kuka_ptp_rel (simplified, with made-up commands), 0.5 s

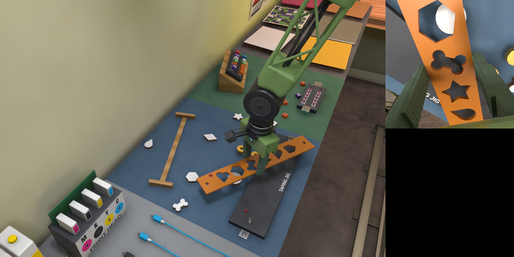R joints -3 27 134 0 18 -54, 606 28 60, 0 0 -100, 84 -54 0, 57. Torso joints 602. Base. Camera 449 649 753, 37 -65 -67, -87 -50 -1

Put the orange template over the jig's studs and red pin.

PTP_REL {A1 -0.20, A2 -0.24, A3 0.96, A4 0.15, A5 -0.46, A6 -2.58}
GRIP(47.7)
